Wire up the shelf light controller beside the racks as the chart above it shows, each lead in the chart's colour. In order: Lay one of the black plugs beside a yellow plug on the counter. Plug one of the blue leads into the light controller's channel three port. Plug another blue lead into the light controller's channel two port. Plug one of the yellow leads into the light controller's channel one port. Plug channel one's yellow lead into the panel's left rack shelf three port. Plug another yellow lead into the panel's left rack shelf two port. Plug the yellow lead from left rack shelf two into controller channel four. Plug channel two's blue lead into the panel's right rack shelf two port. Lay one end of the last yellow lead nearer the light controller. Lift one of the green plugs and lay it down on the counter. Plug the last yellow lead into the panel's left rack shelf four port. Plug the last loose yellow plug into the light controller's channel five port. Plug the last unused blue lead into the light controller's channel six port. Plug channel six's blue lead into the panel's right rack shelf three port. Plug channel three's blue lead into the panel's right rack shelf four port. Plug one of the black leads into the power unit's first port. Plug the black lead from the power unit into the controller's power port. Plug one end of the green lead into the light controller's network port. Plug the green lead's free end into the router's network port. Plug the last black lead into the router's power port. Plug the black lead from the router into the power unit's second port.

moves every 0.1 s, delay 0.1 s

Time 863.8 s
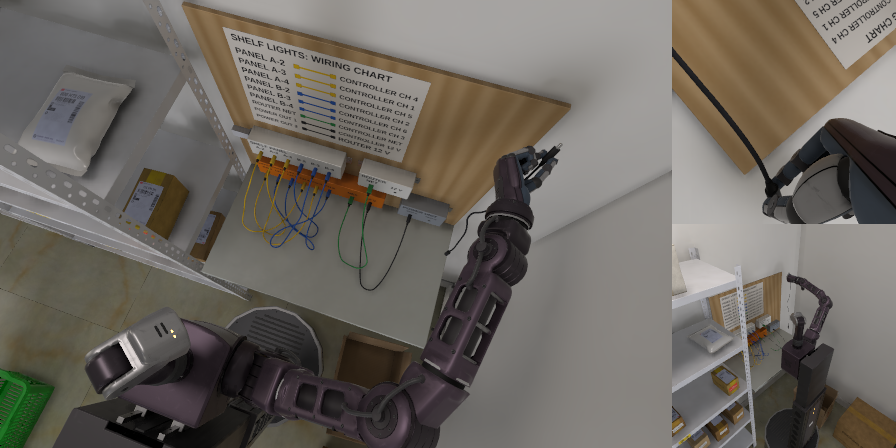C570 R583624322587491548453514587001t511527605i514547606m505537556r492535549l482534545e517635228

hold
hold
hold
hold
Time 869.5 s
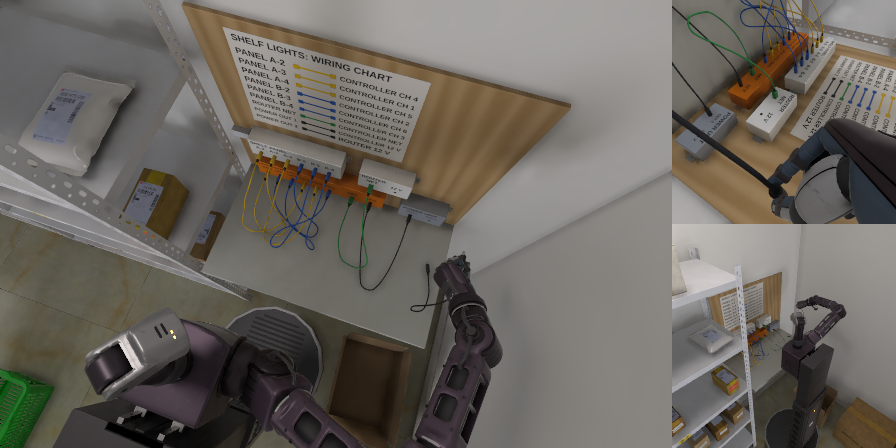C570 R564684290561553559424519563000t505531603i517546607m505538553r492536547l482535543e514645200

R484528467492494505500
R482526467493495505500
R481522471494495504500
R481517482495496503500
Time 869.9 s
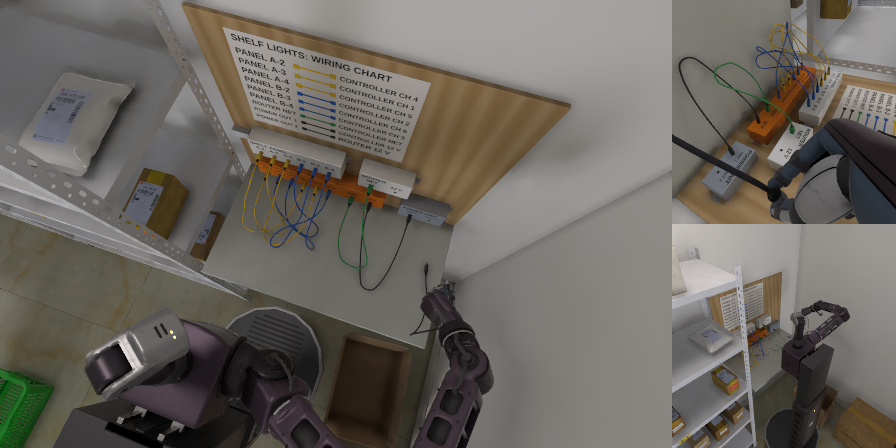C570 R557696277553562558419518555000t505529604i516544606m505538553r492536547l482535543e510647193

R483512494496497502500t507515496i501485494
R489507501t506513497i500487495
R495502502t506509498i501491497
Rt506509498i502492497m500500501
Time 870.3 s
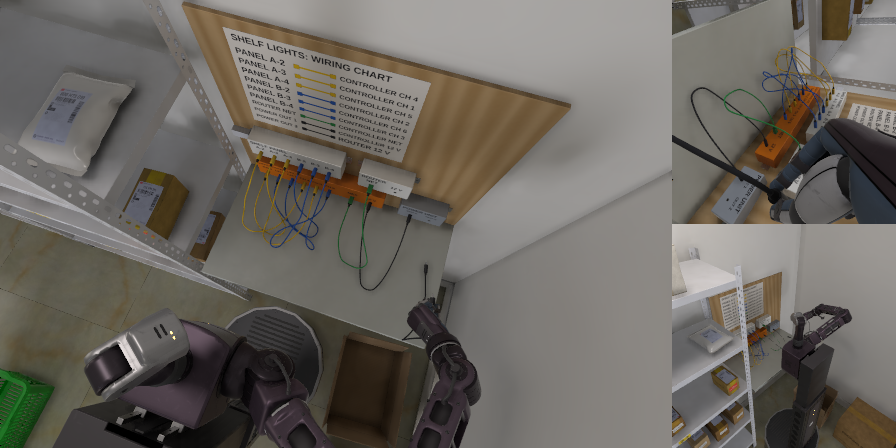C570 R551702272548567557416518550001t504527604i514544606m505538553r492536547l482535543e507647190

Rr500500501l500500501
Rt505511498m500499502
Ri500494498
hold
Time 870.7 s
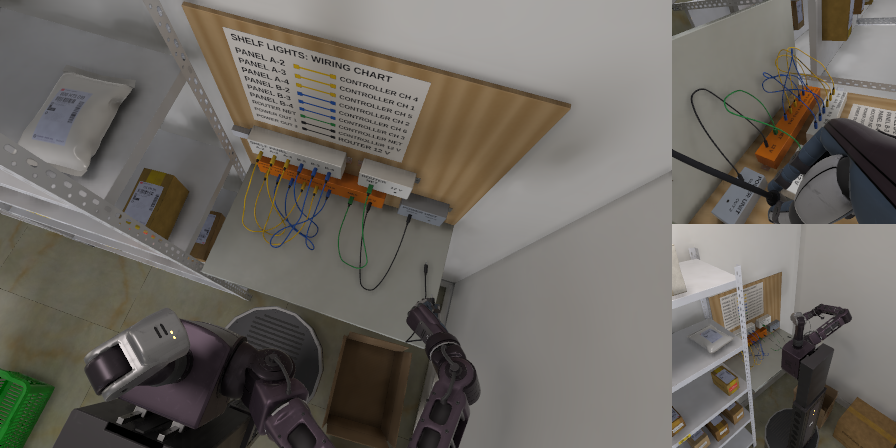C570 R550702272548567557416518550001t505526604i515542605m505538554r492536548l482535544e507647191

R500500502
hold
hold
R499500502
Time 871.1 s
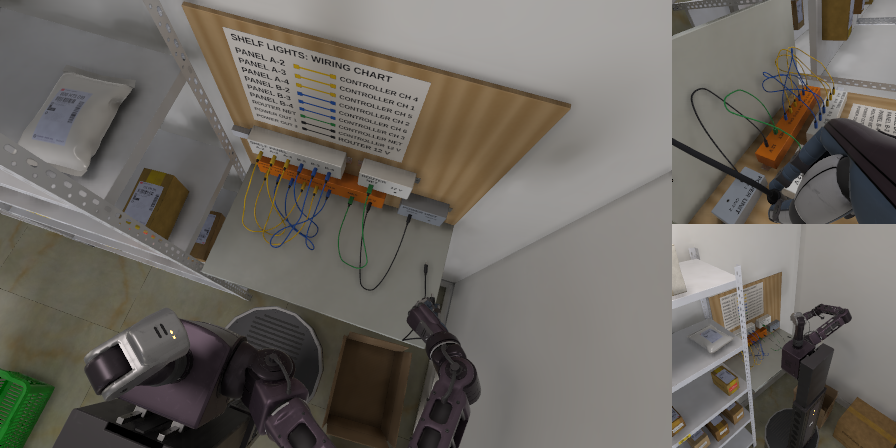C570 R551702272548567556416518550001t505527605i514544606m505537555r492536548l482535544e508647191

hold
hold
hold
hold
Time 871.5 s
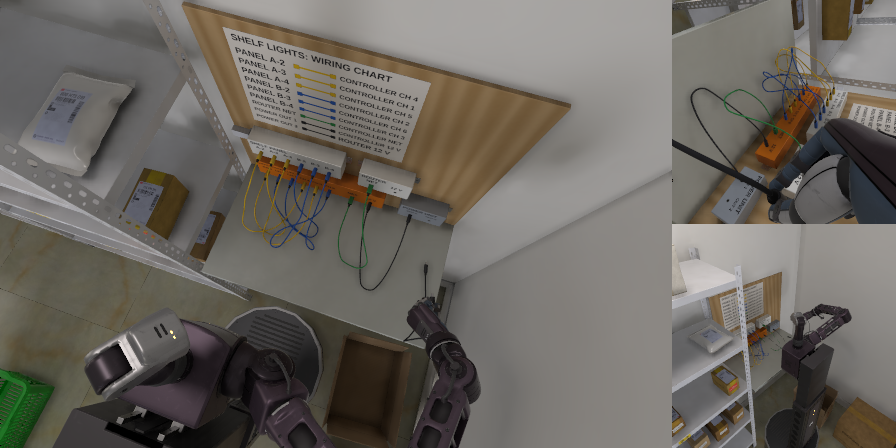C570 R551702272548567556416518550001t505527605i514544606m505537555r492536548l482535544e508647191

hold
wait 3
R500509507
R501519514
R503531522
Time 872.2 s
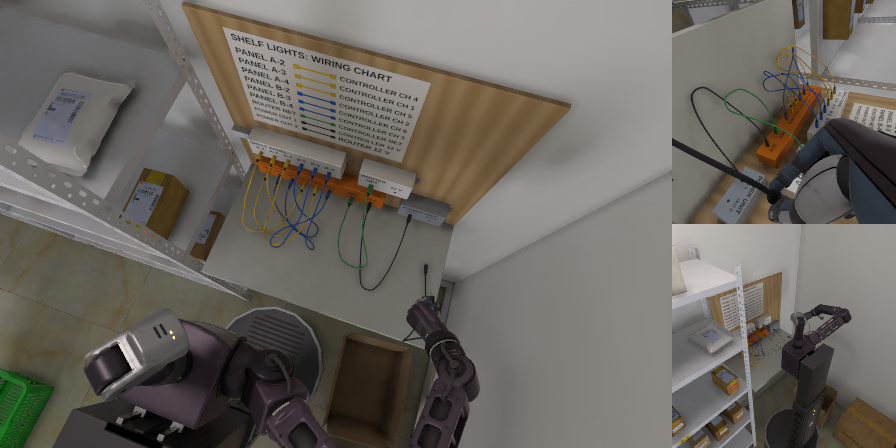C570 R551704274548567557416518550001t505527605i514544606m505537555r492536548l482535544e508647191

R505537526501500501500
R505540528501499503500i501492497r500499501l501499501
R505539528502498504500t504513497i501490497l501500500
R504540527502498505500t504515496i501489496m500501499r499500499
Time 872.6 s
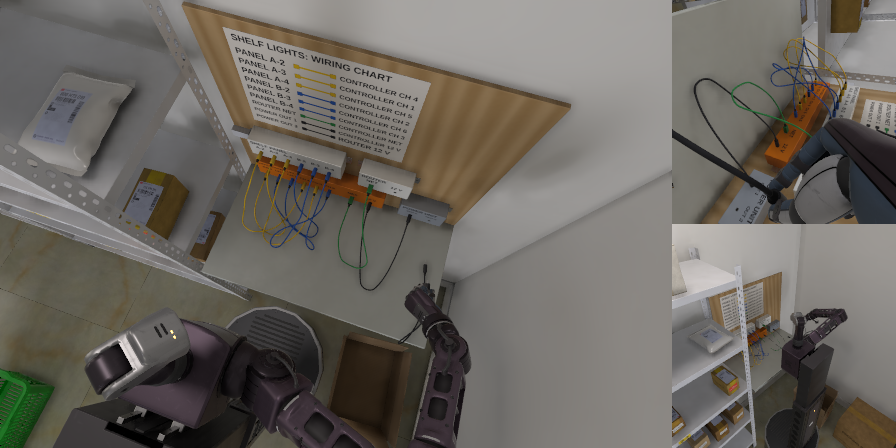C570 R553719284546568558415515550001t505526605i514543606m505537555r492535549l482534544e519655197

R504541527502498506500t504516495i502488495l500501499
R504541527502498506500t505518495i502487495m500501498
R505541526502498505500i503485494r500501499l500500499
R505541525502499505500
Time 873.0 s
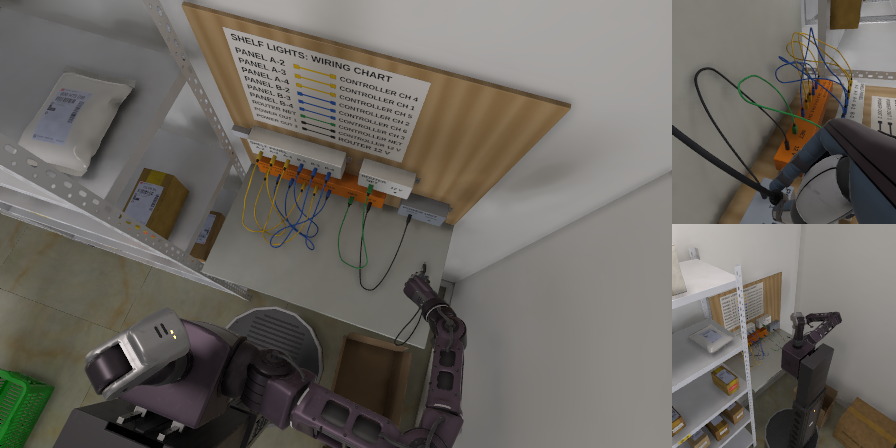C570 R555735294538569561412507547000t502529604i514544606m505538553r491536548l482535544e530669206

R504541525501499505500
R504540525502498505500
R504541525502498505500
R503541524502499505500
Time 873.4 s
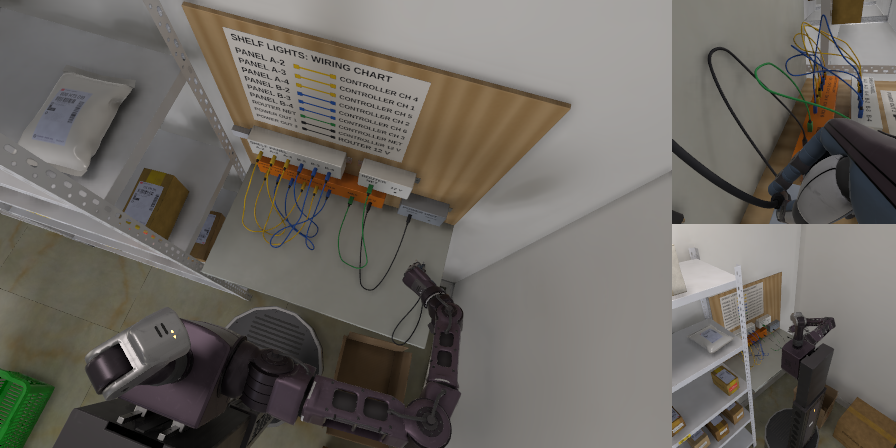C570 R558752304531570564411499545000t499530603i514540605m505538553r491536547l482535543e537687215

R502542524501499505500t514517496
R502542523501499504500
R502541520501499502500
R502531514
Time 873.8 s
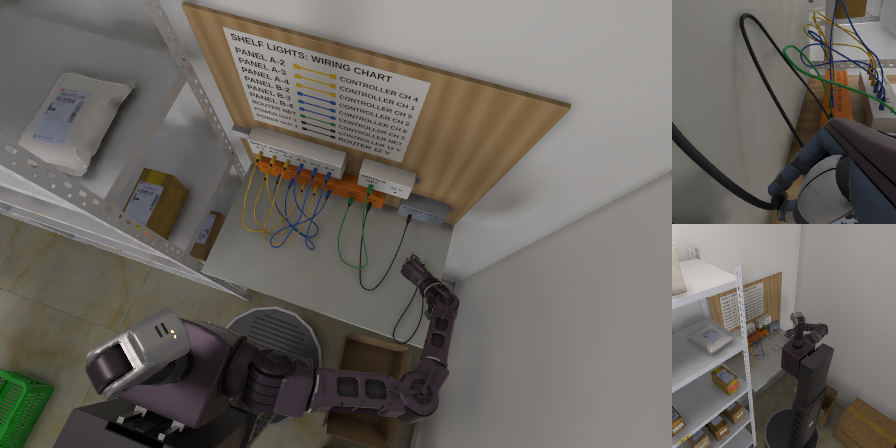C570 R559769314525571566410492543000t499530603i514540605m505538553r491536547l482535543e537707226

R501520507
R500509502
Rt514512498i501492497
R499499500t514509500i501496499m500500501
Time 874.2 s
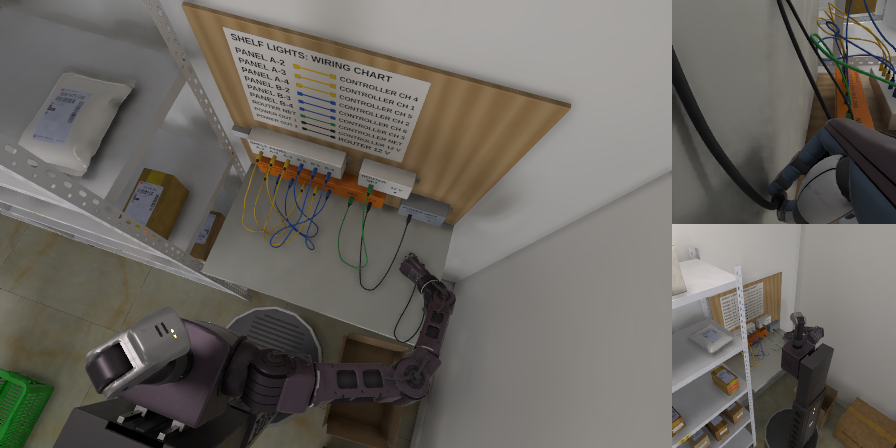C570 R560777317525570567410492543000t499530603i514540605m505538553r491536547l482535543e535716233

Ri501495498r500499501l500500501
Ri501493497m500499502
Rt509512498
hold
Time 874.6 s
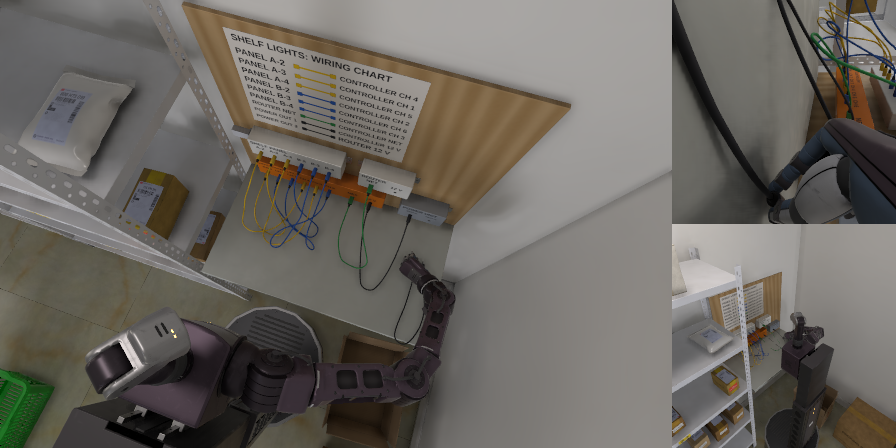C570 R560777317525570566410492543001t504525605i514541605m505537554r491535548l482535544e535715233

R499499499t506514497m500500501r500500501l501499501
hold
R499499499
hold
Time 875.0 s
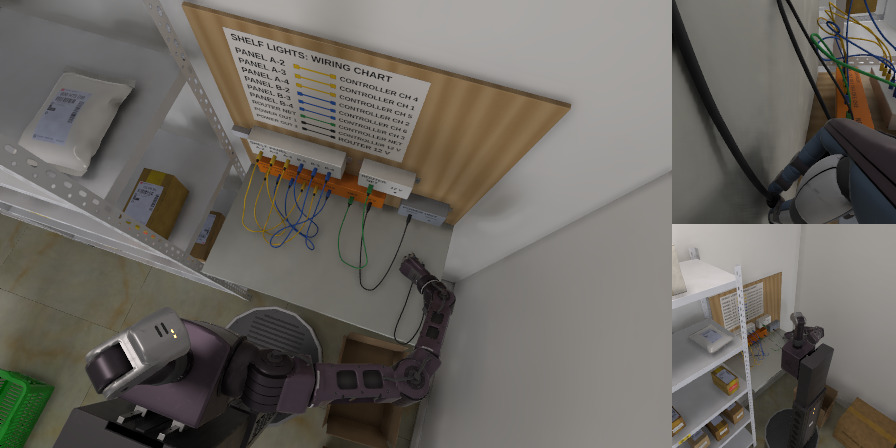C570 R560777316525570566410492543001t504525605i514541605m505537555r492535549l482534545e535715232

hold
Rt505511498i501495498
Rt501504500i500499500
Rt500499500i500501500
Rt501497500i500503501
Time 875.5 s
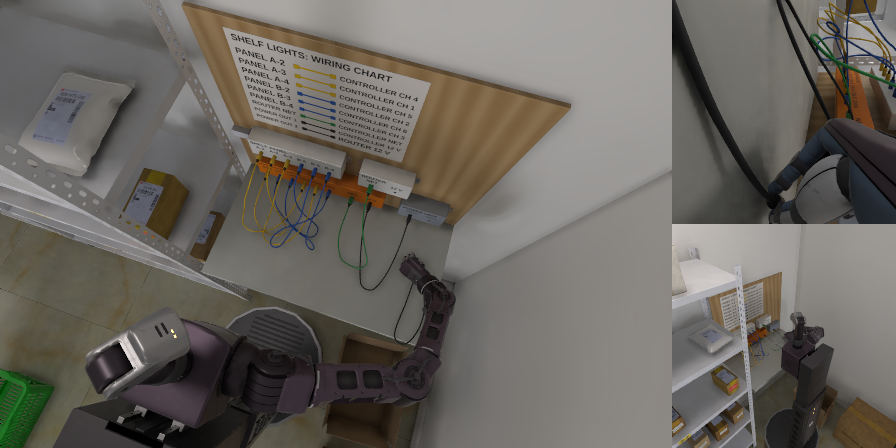C570 R560777316525570566410492543002t503524605i514541605m505537555r492535549l482534545e535715232

Rt501495499i499505501
Rt506490499i497520501m500499503r500500502l500500501
Rt508493499i497521500m500500505l500500503
Rt507500500i499512499m500500505
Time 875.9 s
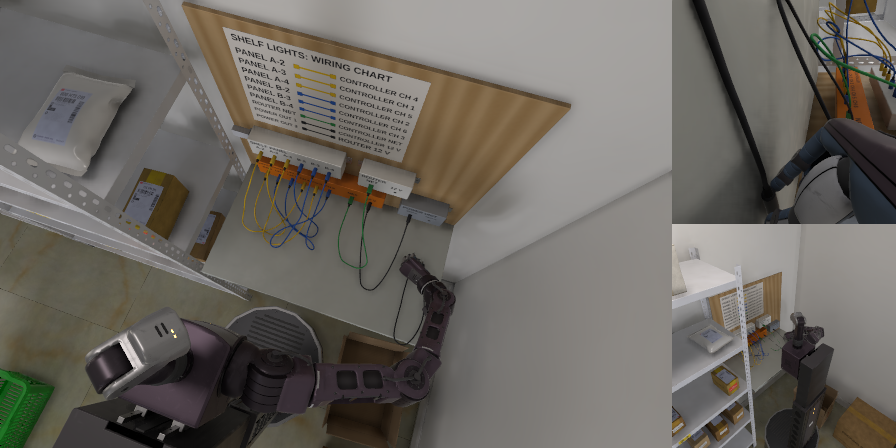C570 R560777316525570566410492543014t506517605i513551607m505537557r492535550l482534545e535715232

Rt504506500i500502499m500500504r500500502
Rt502506500m500500502l500500501
R499498500r500500502l500500501
R499493500t501502500m500500501l500500501
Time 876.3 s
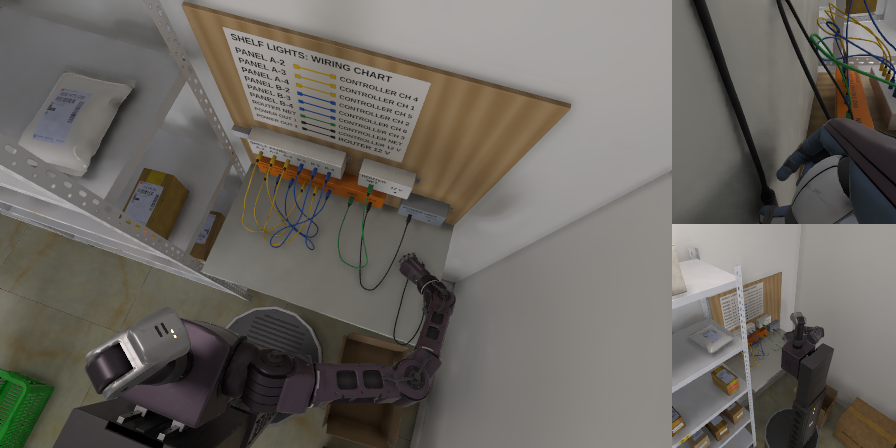C570 R560776316525570566410492543014t512520605i512558605m505537562r492535553l482534548e535715232

R499487500500499500500l500500501
R501486499500495500500r500500501
R502488499500490500500
R504490499499487499500r500499501
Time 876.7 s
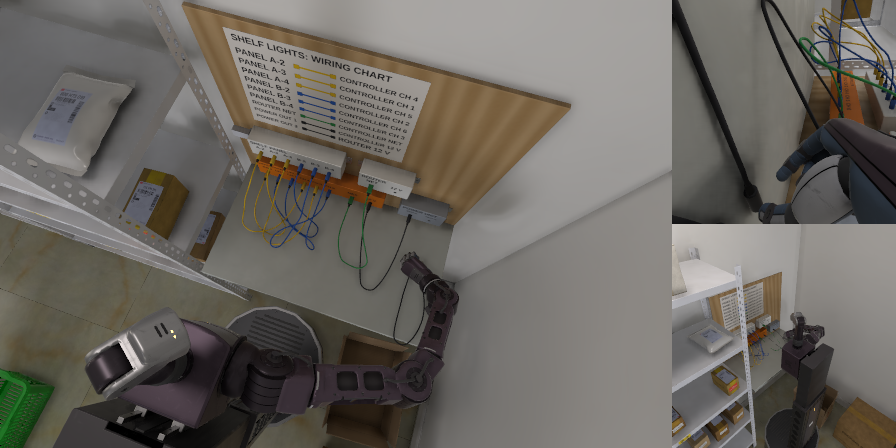C570 R560772316523570567408492539012t512522605i513557605m506536562r492535554l482534549e536713232

R503491500499487499500
R502494500500491499500
Rr500499501
hold
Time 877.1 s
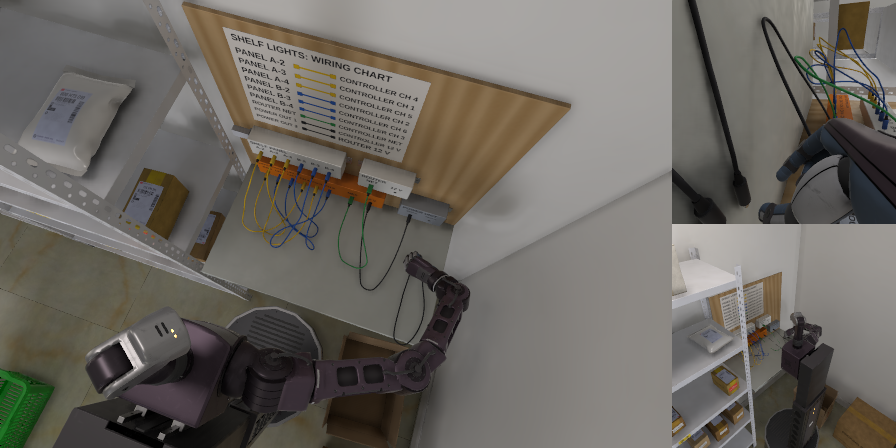C570 R561770316513570570403493525012t512522605i513557605m505536562r492534555l482534549e536714238

hold
R499508500499504500500t501504499i501497499l501499501
R500516499499507500500t501509498i501491498m500500498r500500498l501499500
R499517499500506500500t500504499i500497499m499500500r500501500l501499501
R499512500t501508498i501493498m500500498r500501498l500500499
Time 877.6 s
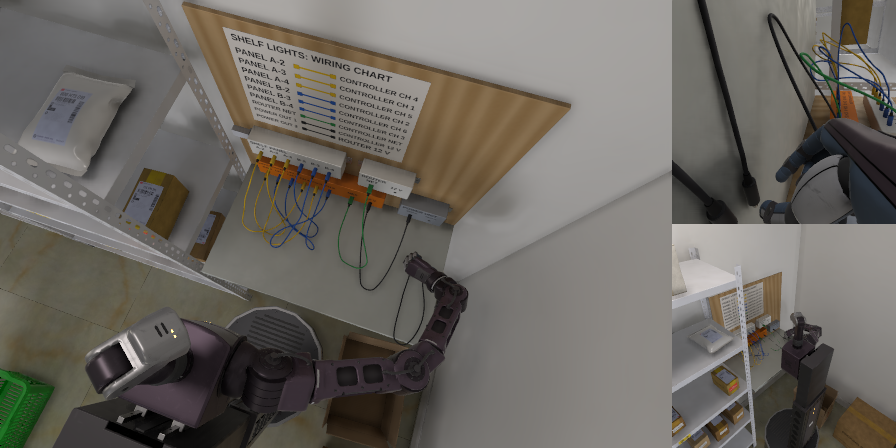C570 R562773316516571569405493530007t513525604i513554605m506536562r492533555l482533550e536715237

R499509500t499496501i499504501m500500501r500500501l500500501
R499508500
Ri499505502
Rt500497501
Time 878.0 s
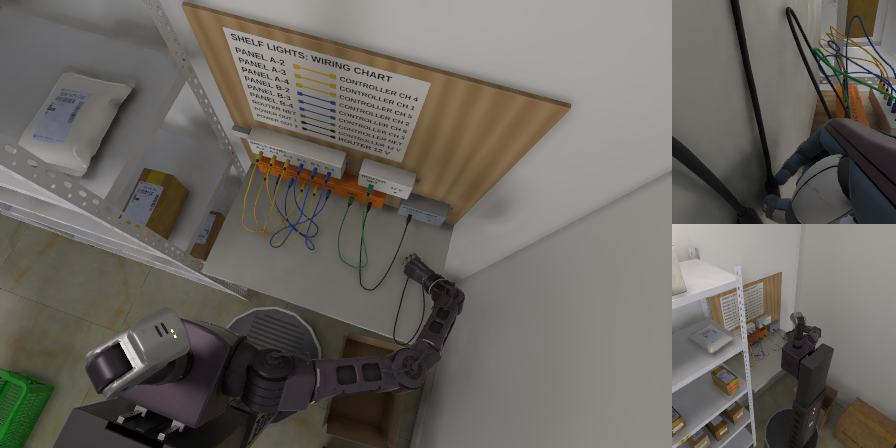C570 R562777316518570569405493532006t512526604i513553605m505536562r492534555l482533550e535718238

Rt502497501
hold
Rt503497501
R499501500
R500503500t504496501
Rt502504501i500494500
hold
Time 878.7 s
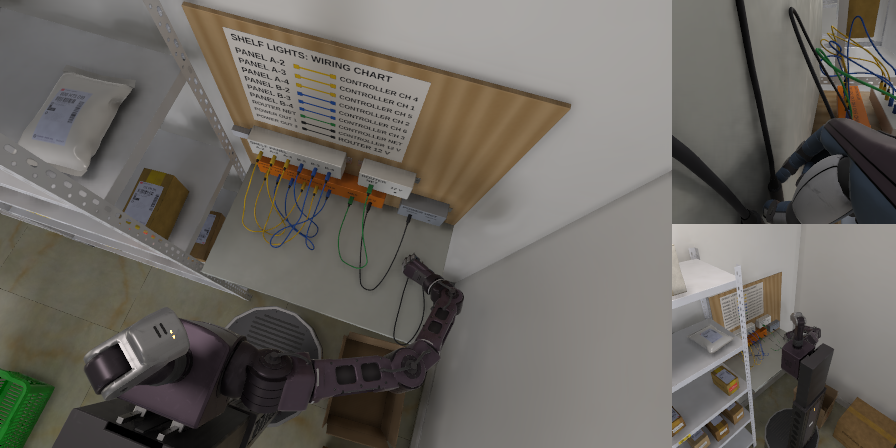C570 R562777316518570569405493532008t510526604i513555606m505536562r492534556l482533550e535718239

R499503501499500500500t503504501i501493500
Rt503507500i501492500
Rt503508499i501492499
Rt503505499
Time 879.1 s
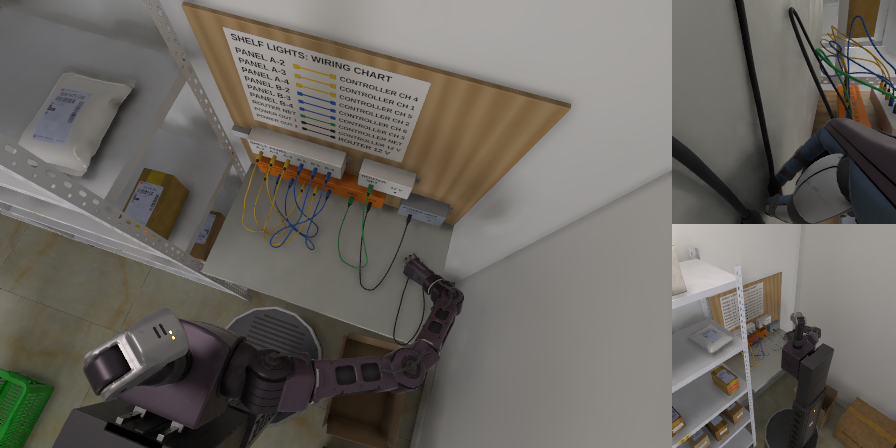C570 R562777316518570569405493532002t510529605i513550607m505536562r492534556l482533550e535718239

Rt503508497i502490496m500500499r500500499l500500499
Rt503511496i502487495m500500497r500500497l500500498
R500502501
R500499500m500500497l501500498
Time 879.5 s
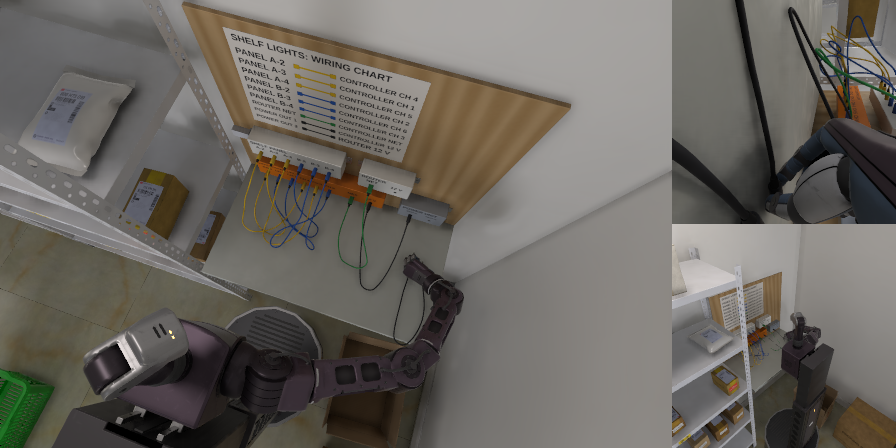C570 R562777316518570569405493532000t511531605i513550606m505537560r492534554l482533549e535718239

R500497500m500500497r500500498l501500498
hold
Rt502508498i502490497m500500497r500500498l500500498
Rt501507499i501491498r500501498
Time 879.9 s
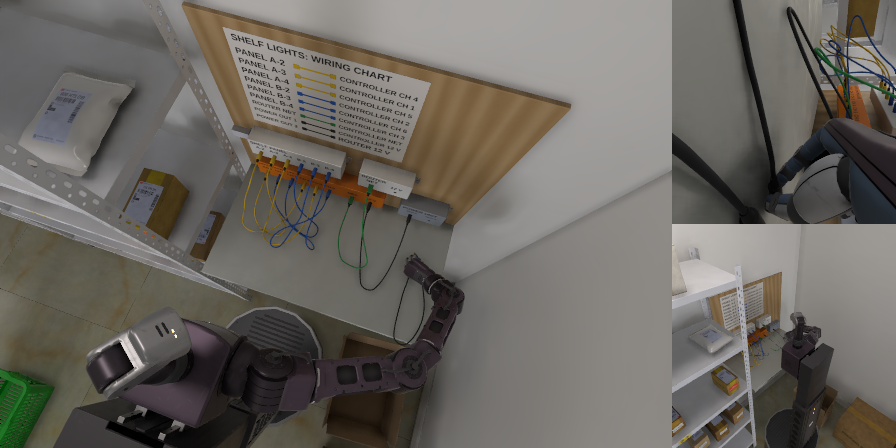C570 R562777316518571568405493532000t511530605i513549606m505537557r492534552l483533547e535717238

Rm500500499l500501499
Rt501508498i501492498m500500501
R499497500r500501500
R499495500
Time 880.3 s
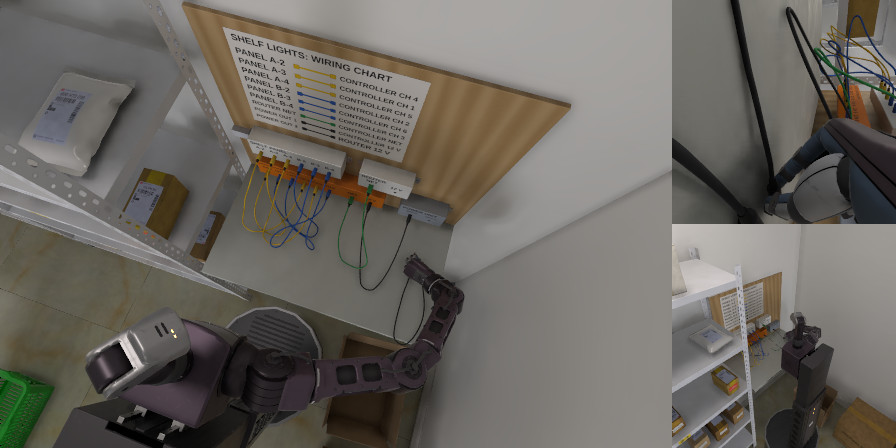C570 R562777316518571568405493532001t511529605i513549607m505537556r492534550l482534545e535717238

hold
hold
R499499500
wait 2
R500487506499500499500
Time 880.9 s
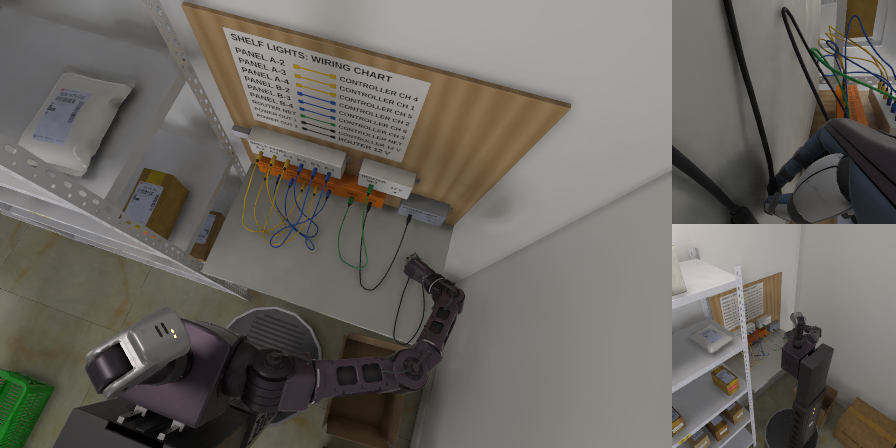C570 R562776316518571568405493532001t511529605i513549607m505537557r492535550l482534546e535717238

R501474513497500498500
R500462519495500496500
R495458520493500494500
R490455519493501494500
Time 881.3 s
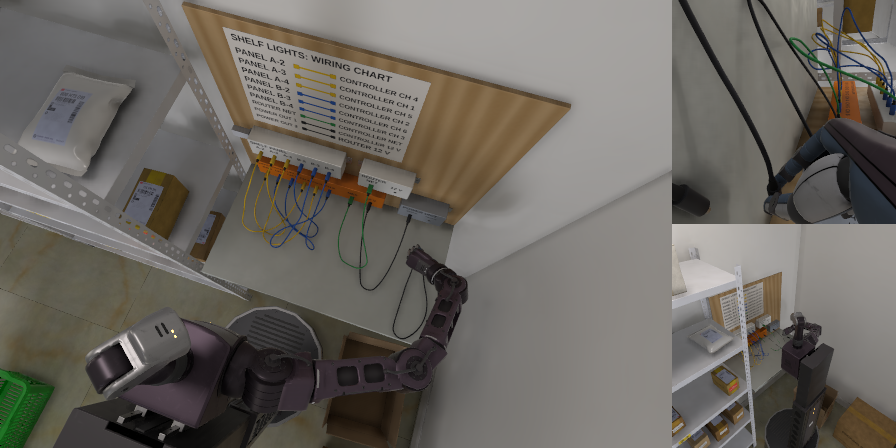C570 R562765321520573565405498532001t511529605i513549607m505537557r492535550l482534546e537712239

R485455518493501494500
R481456516494501494500
R477458515496502495500
R473459514497501496500
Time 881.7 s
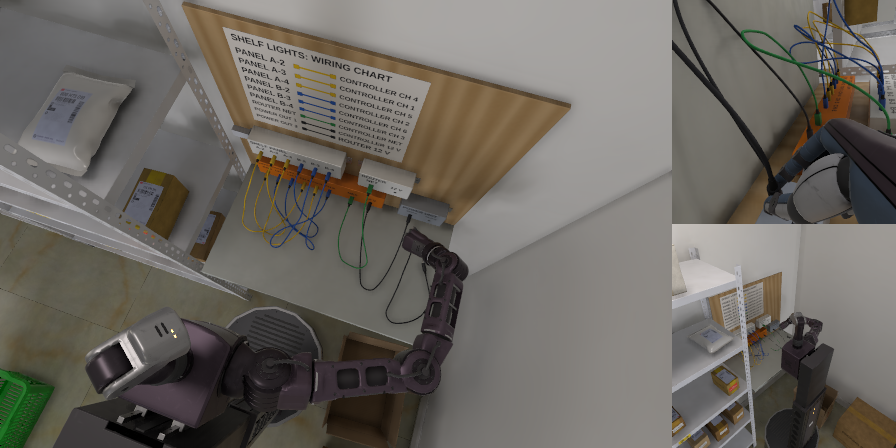C570 R557748328528577557406509533001t511529605i513549607m505537557r492535550l482534546e539703239

R469461513498500497500
R466464512500500496500
R464467512503500496500
R467471517505499497500
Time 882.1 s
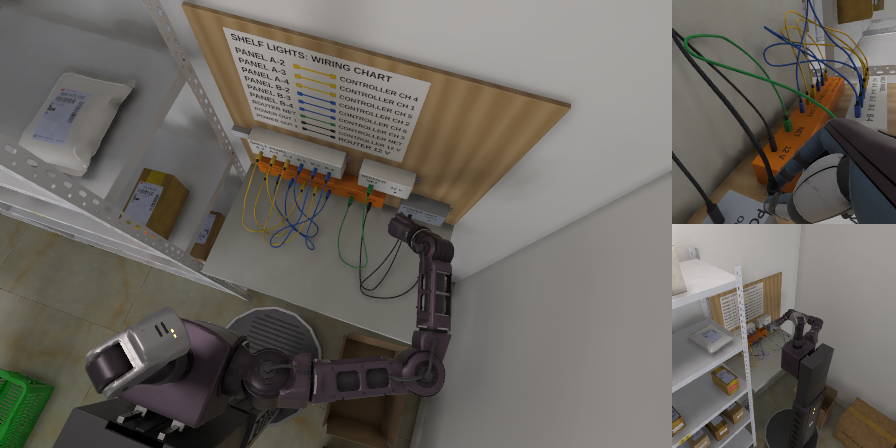C570 R545733333533576556407515534001t511529605i513549607m505537557r492535550l482534546e540698239

R473476523505498498500
R486486526
R497496523501500499500e498498522
R502500514e499497513
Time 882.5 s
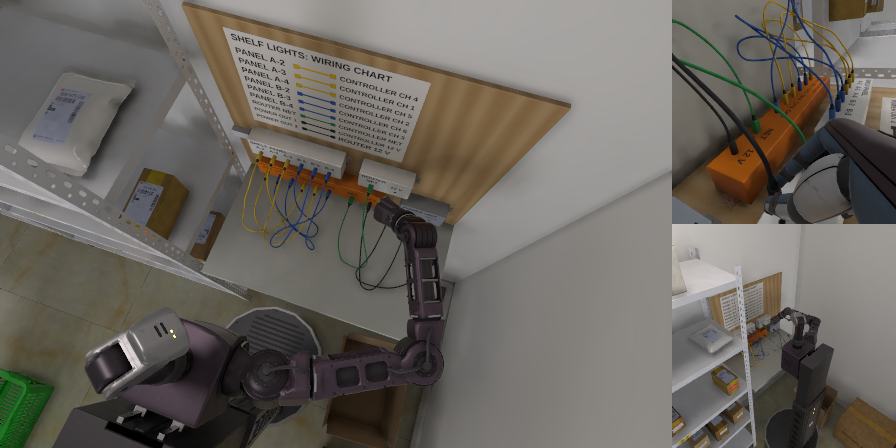C570 R537725342534573560407516533001t511529605i513549607m505537557r492535550l482534546e540697245

Re499500504
hold
hold
hold
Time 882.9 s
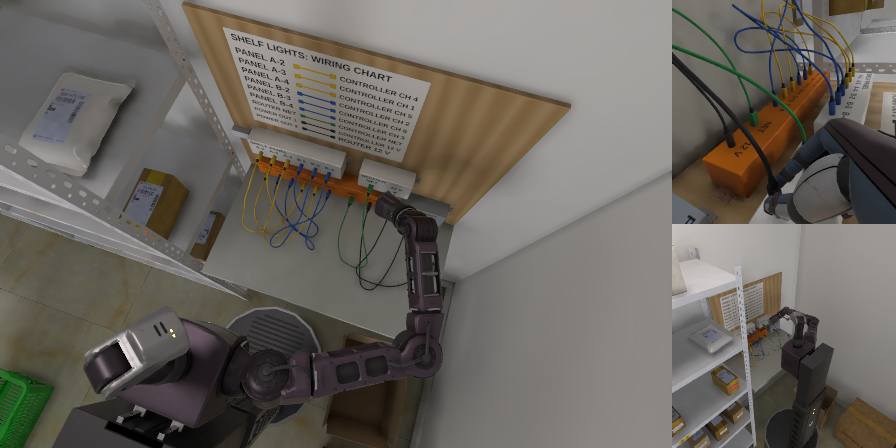C570 R538725345534572560407516533001t511529605i513549607m505537557r492535550l482534546e539697248

hold
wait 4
R499500501501503499500t500511496i502489496
R499500502503505499500t500512496i502488496m500500499r499500499l500500499
R498500502503504499500t501512496m500500498
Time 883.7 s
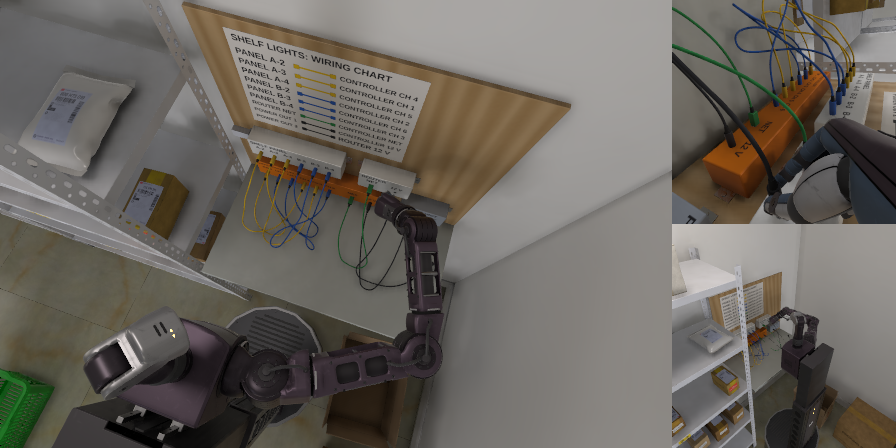C570 R538725345536572560408517535001t510529605i513549606m505537557r492535550l482534546e539697248

R499499502r500501498
R499499503m500500498l500501499
R500499503
R500499502
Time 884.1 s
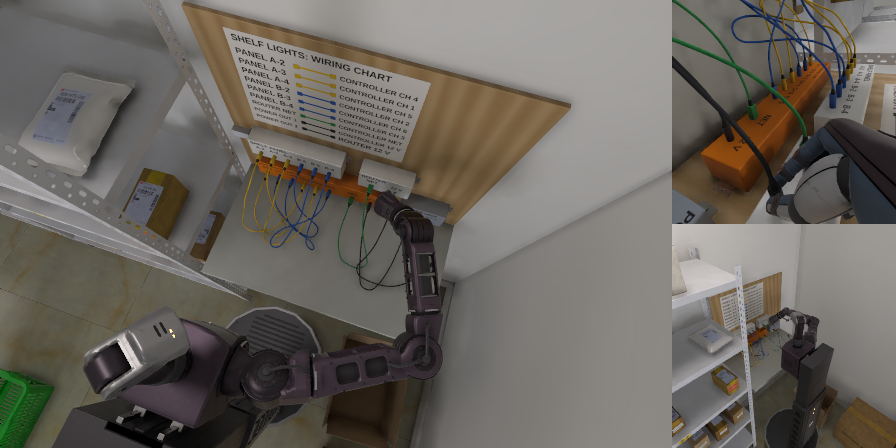C570 R538725346538570560409517538000t509530605i513549606m506537555r492536549l482534544e539697248

R500499502500499500500
R499499502500498500500
R499499502500497500500
R500499503499497500500t503513496i502487495m500501499r499500499l500500499
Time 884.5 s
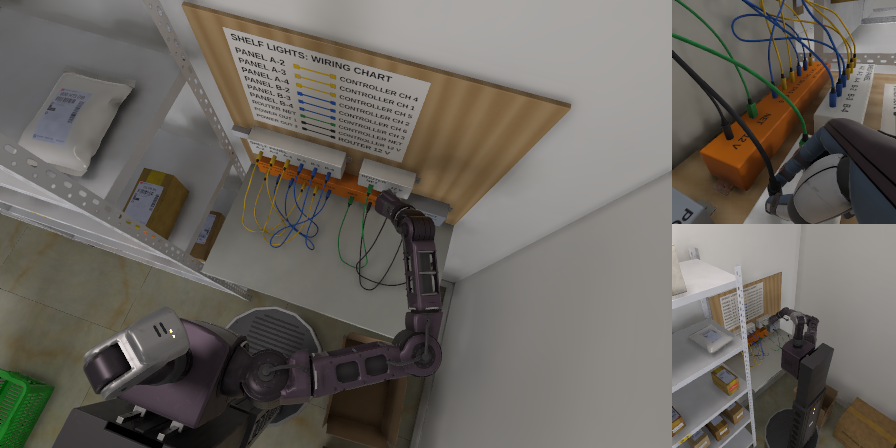C570 R539725347537570561409516537000t510530605i513549606m506537554r492536548l482535544e539697249

R500500503499497500500t503515495i503485494
Rt503517494i503483493
R499500502500499500500t502519493i503482493m500500499
R499500502500499500500t502521492i502481492
